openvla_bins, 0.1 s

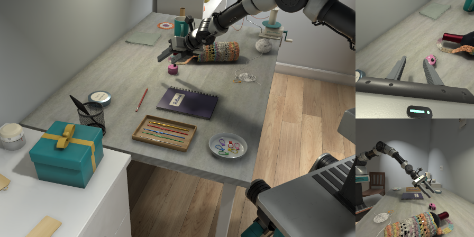R -45 -245 1411, -55 22 81, 83 2 56, 56. Camera 728, 4 -81 -59

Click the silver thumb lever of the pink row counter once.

135 123 140 127 142 137 113
